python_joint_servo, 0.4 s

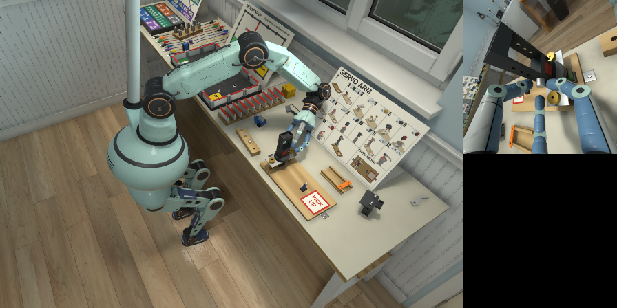R joints 16 47 73 -43 96 -47, 381 -301 846, -73 -53 -45, 26 39 -88, 26, tips 0 -22 147, 19 11 146, -18 10 147. Torso joints 145. Base. Camera -191 -950 1734, 29 60 -75, 91 -41 2
arm.servo_j([0.276, 0.821, 1.273, -0.746, 1.674, -0.822])
arm.gripper.move(0.026)
arm.move_thumb(0.000, -0.022, 0.147)
arm.move_index(0.019, 0.011, 0.146)
arm.move_middle(-0.018, 0.010, 0.147)
torso.move(0.145)
base.move(0.000, 0.000, 0.000)

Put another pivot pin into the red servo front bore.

arm.servo_j([0.256, 0.813, 1.244, -0.727, 1.672, -0.769])
arm.gripper.move(0.029)
arm.move_index(0.020, 0.012, 0.146)
arm.move_middle(-0.020, 0.011, 0.147)
